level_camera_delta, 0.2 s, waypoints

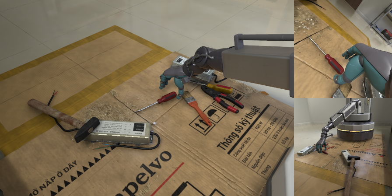R 91 614 698, -6 100 -1, -73 -4 68, 69, tips 15 6 122, 21 90 123, 4 90 123, -13 90 120, -28 91 104. Camera 655, 0 68 73, 100 0 0

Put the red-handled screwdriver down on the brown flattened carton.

R498513503500500500501t500500500i500500500m500500500r500500500l500500500
